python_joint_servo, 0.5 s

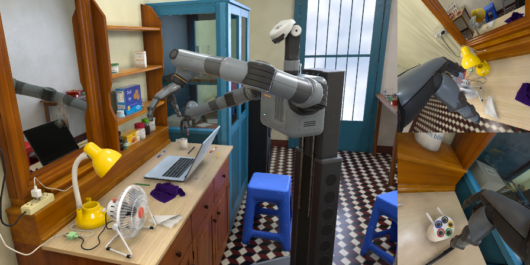R joints 4 71 -14 39 52 -45 57, 311 -888 112, -1 1 -100, 10 -100 -1, 52, tips 17 0 124, 28 93 125, 6 44 74, -13 40 67. L joints 103 43 -75 81 -104 79 -118, 607 -34 445, 0 0 -100, -100 0 0, 96, tips 17 13 122, 29 -106 123, 6 -107 125, -18 -107 121. Torso joints 715. Base. Camera 843 1250 741, -27 -92 -28, -96 29 -3
right.servo_j([0.077, 1.235, -0.241, 0.679, 0.908, -0.778, 0.997])
right.gripper.move(0.052)
right.move_thumb(0.017, 0.000, 0.124)
right.move_index(0.028, 0.093, 0.125)
right.move_middle(0.006, 0.044, 0.074)
right.move_ring(-0.013, 0.040, 0.067)
left.servo_j([1.799, 0.754, -1.306, 1.410, -1.819, 1.379, -2.068])
left.gripper.move(0.096)
left.move_thumb(0.017, 0.013, 0.122)
left.move_index(0.029, -0.106, 0.123)
left.move_middle(0.006, -0.107, 0.125)
left.move_ring(-0.018, -0.107, 0.121)
torso.move(0.715)
base.move(0.000, 0.000, 0.000)

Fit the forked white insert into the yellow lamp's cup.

right.servo_j([0.063, 1.226, -0.306, 0.747, 0.864, -0.777, 1.132])
right.move_middle(0.006, 0.044, 0.075)
